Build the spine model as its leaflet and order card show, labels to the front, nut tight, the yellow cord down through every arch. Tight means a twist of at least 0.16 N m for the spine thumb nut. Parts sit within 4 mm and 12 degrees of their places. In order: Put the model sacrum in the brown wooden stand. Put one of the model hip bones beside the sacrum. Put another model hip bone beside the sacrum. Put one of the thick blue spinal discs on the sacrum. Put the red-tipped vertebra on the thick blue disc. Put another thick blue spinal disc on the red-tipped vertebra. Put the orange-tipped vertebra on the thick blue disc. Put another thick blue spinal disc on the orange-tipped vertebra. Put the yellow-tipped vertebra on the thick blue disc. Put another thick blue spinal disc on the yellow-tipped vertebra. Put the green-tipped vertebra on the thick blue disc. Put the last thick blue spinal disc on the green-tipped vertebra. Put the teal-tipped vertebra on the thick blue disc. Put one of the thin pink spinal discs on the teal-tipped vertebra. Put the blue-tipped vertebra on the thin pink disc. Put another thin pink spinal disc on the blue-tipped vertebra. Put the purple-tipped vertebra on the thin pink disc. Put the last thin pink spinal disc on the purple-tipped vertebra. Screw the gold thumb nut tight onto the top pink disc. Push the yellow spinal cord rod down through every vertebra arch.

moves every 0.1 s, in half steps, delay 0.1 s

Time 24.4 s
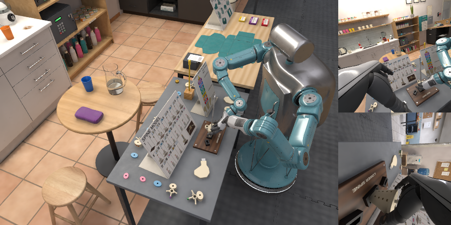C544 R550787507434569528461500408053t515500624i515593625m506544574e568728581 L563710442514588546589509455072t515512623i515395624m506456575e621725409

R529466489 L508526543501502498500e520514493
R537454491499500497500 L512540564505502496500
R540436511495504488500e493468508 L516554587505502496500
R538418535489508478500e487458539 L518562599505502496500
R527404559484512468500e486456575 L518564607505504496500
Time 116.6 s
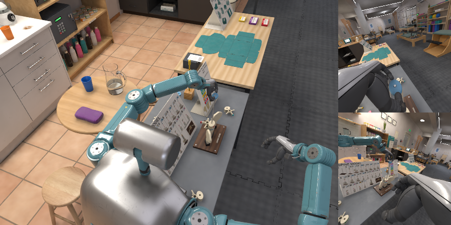C544 R588710404454588510504491600059t515510624i524583625m506584625e587702316 L551723507541590484463500407026t516481607i517426608m506455563e452698475

L501560503
L502584501
L501608503
L501618503
L499620502502500501500e496554503
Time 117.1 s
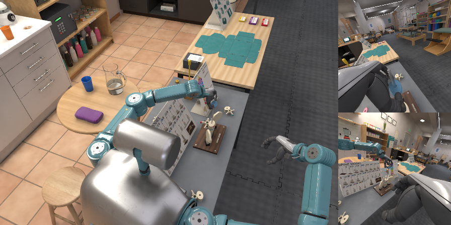C544 R588710404454588510504491600059t515510624i524583625m506584625e587702316 L551740507541590484463500407026t516481607i517426608m506455563e450706477

L499618502
L501606503
L501590503
L499566502
L499546502t500495499i500505498
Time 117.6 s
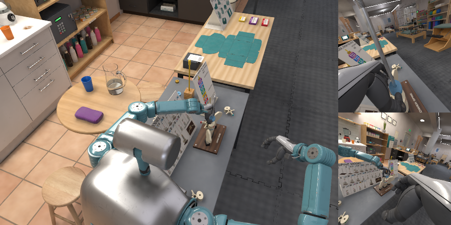C544 R588710404454588510504491600059t515510624i524583625m506584625e587702316 L551769507541590484463501407026t516481607i517426608m506455563e450721477

L499524502t500498500i500502500
L500510500t500501500i500499500
L500504500t498501500i500498500
Lt498502500i500497500
Lt499503501i500497500
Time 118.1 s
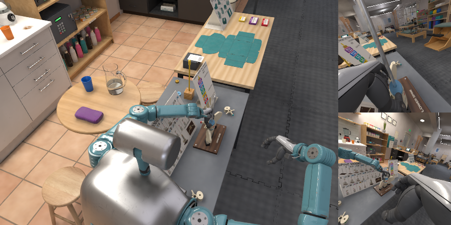C544 R588710404454588510504491600059t515510624i524583625m506584625e587702316 L550775508541590485463501407027t516482607i517425608m506455563e450724476

hold
hold
L497492501t501500500i500499500m500501505
L492480502i499499500m500500506
L483464506t500500499m500500506e482474513
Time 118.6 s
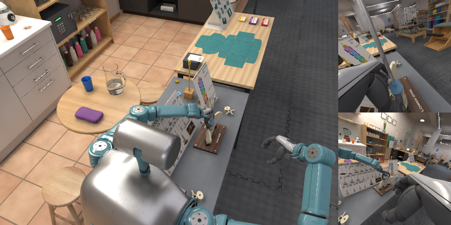C544 R588710404454588510504491600059t515510624i524583625m506584625e587702316 L550774508541590484463501407031t516485608i516422608m506456566e449723476

L474452510499502502500m500500505
L455446507499510502500m500501505
L434446504498520499500
L411448503498528499500
L397446500498536499500
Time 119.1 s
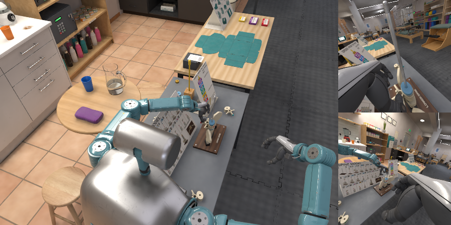C544 R588710404453588510504491600059t515510624i524583625m506584625e587702316 L540763509539590481456500410031t516484607i516422608m506456573e438717481

L392442497500540500500
L392440497498540499500
L394436498497540501500
L395434499497540501500
L398434498497540501500e434480491
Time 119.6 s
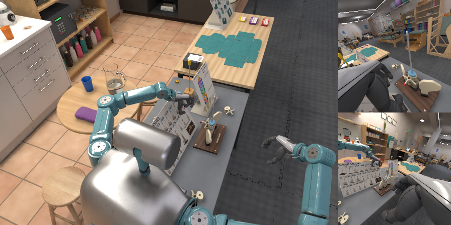C544 R588710404453588510504491600059t515510624i524583625m506584625e587702316 L512748508532590469429501429031t516485607i516422608m506456574e410713484

L402436498497538501500e444480489
L416442499498534499500
L429454499498528499500
L450466499499520502500
L468478500499512502500
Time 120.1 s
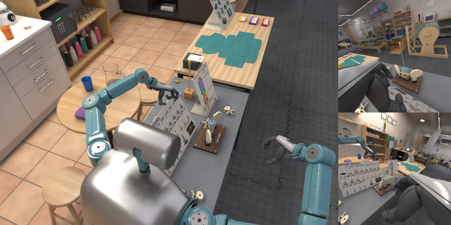C544 R588710404454588510504491600059t515510624i524583625m506584625e587702316 L488732507521589460411501454031t516485607i516422608m506456574e396709481

L484488500
L493496501500504500500
L498498499500502500500
L500500500
hold
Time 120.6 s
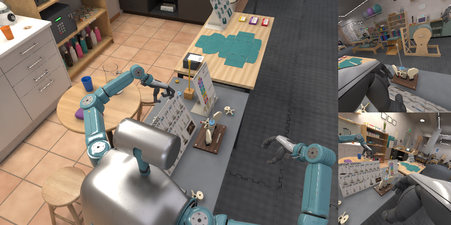C544 R588710404454588510504491600059t515510624i524583625m506584625e587702316 L484729507518589459408500460031t516485607i516422608m506456574e395708481

Lt501501502i500498503m500500502
Lt502506510i501491512m499498516
Lt501515515i503482516m498484537
Lt500522513i507476511m500451546
Lt498520506i507484504m501443532
Li505494500m502460512
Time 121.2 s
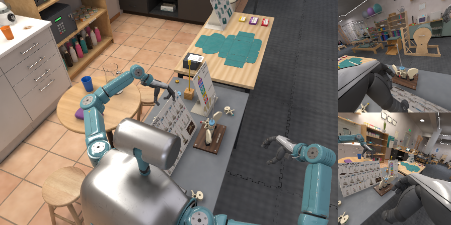C544 R588710404454588510504491600059t515510624i524583625m506584625e587702316 L484729507518589459408500460065t517499622i519401624m504439613e395708481

Lm501480501
Lt499502500i501500500m500492500
Lm500495500
L493502501500502500500t500490501i500509501m500508500
L481504501500508500500t500488501i500515501m500512500
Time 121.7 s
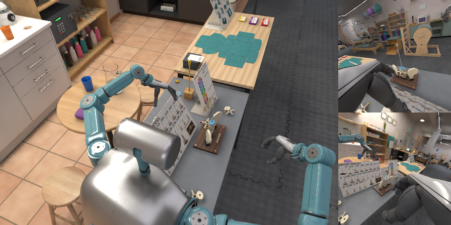C544 R588710404454588510504491600059t515510624i524583625m506584625e587702316 L484729507518589459408500460096t515512623i524394624m506394625e395708481

L456508505500518500500t500487501i500513501m500512500
L429514508498528499500t500492500i500510500m500511500
L415524512497532501500t500495500i500504500m500505500
L417534513499530502500t500496500i500503500m500505500
L426556509499532502500t500502500
